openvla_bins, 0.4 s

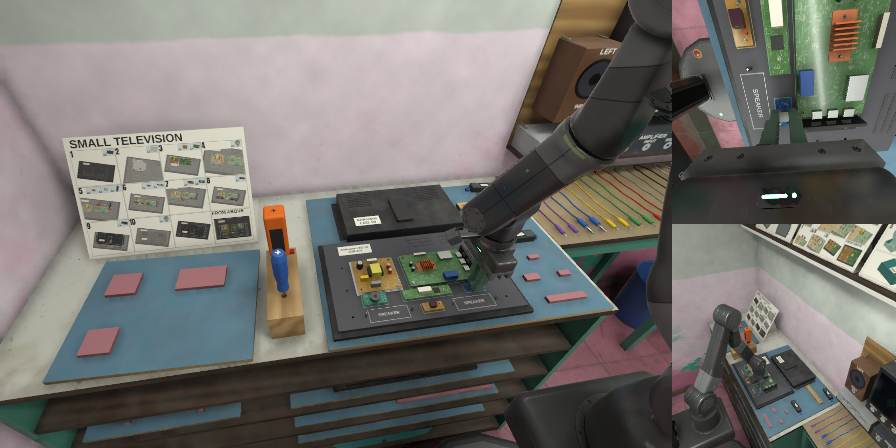R 311 128 745, 0 75 66, -16 -65 74, 13. Base. Camera 637, 0 -75 -66

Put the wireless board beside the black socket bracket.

128 127 127 128 128 128 60 128 128 128
